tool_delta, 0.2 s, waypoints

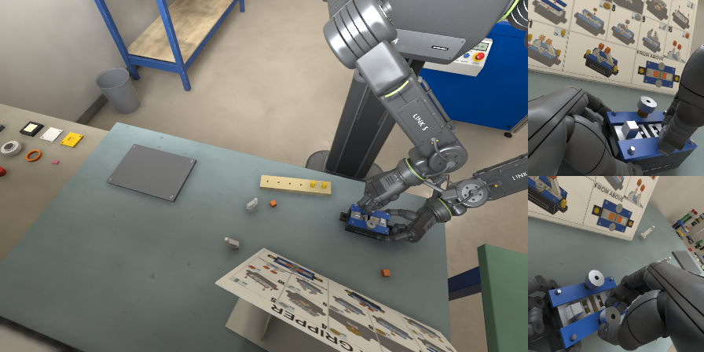R 265 612 302, 0 100 0, -96 0 -26, 18, tips 13 24 105, 20 53 105, 5 55 105, -8 36 47, -18 35 43. L 292 648 269, -81 53 26, 31 0 95, 35, tips 13 -6 105, 13 -72 105, 5 -37 53, -8 -36 47, -19 -35 43. Base. Camera 677, -1 84 54, 100 1 0

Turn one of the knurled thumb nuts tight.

R500502499499499451502t499500499i500501500m500503500r500500500l500500501 L500500500500500500485t501483499i501515499m500500500r499500500l501500500 B500500500
